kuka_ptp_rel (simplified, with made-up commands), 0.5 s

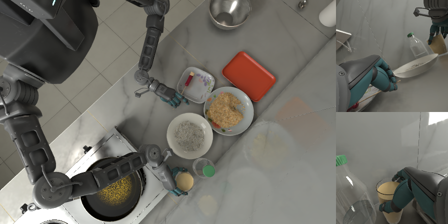R joints 93 41 -127 96 -163 65 -12, 676 -268 101, 65 21 -73, 47 -87 17, 75, tips 25 5 124, 21 101 124, 2 88 127, -15 79 123. L joints 31 33 -84 108 -51 -72 107, 490 29 37, 71 -16 -69, -70 -6 -71, 0, tips 14 -31 126, 20 -42 117, 5 -43 115, -13 -107 122. Torso joints 461. Base. Camera 552 -173 1062, -8 15 -99, 89 46 0

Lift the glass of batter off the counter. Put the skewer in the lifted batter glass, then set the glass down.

R: PTP_REL {A1 0.88, A2 0.42, A3 0.27, A4 0.83, A5 0.70, A6 0.33, A7 -0.81}
R: GRIP(60.2)
L: PTP_REL {A1 -0.57, A2 3.92, A3 3.15, A4 5.96, A5 1.20, A6 1.34, A7 6.69}
L: GRIP(0.3)
